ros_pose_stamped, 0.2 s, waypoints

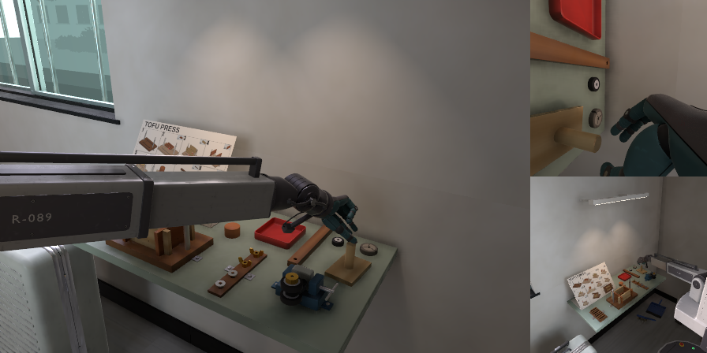R 877 -256 111, 36 -62 -70, 86 50 -1, 36, tips 14 22 122, 24 73 123, 6 73 123, -9 31 78, -19 32 71. Base. Camera 55 -609 597, 74 57 -36, 61 -79 2
pose: {position: {x: 0.8768, y: -0.2560, z: 0.1105}, orientation: {x: 0.459, y: 0.799, z: -0.197, w: 0.335}}
gripper: {position: 0.0364}
thumb: {thumb_x: 0.0145, thumb_y: 0.0217, thumb_z: 0.1218}
index: {index_x: 0.0239, index_y: 0.0729, index_z: 0.1231}
middle: {middle_x: 0.0061, middle_y: 0.0733, middle_z: 0.1230}
ring: {ring_x: -0.0087, ring_y: 0.0314, ring_z: 0.0781}
little: {little_x: -0.0185, little_y: 0.0320, little_z: 0.0705}
base: {forward: 0.0000, left: 0.0000, turn_left: 0.000}

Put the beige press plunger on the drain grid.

pose: {position: {x: 0.8764, y: -0.2558, z: 0.1046}, orientation: {x: 0.459, y: 0.799, z: -0.197, w: 0.335}}
thumb: {thumb_x: 0.0149, thumb_y: 0.0222, thumb_z: 0.1222}
index: {index_x: 0.0240, index_y: 0.0722, index_z: 0.1229}
middle: {middle_x: 0.0062, middle_y: 0.0739, middle_z: 0.1230}
ring: {ring_x: -0.0092, ring_y: 0.0314, ring_z: 0.0774}
little: {little_x: -0.0182, little_y: 0.0318, little_z: 0.0702}
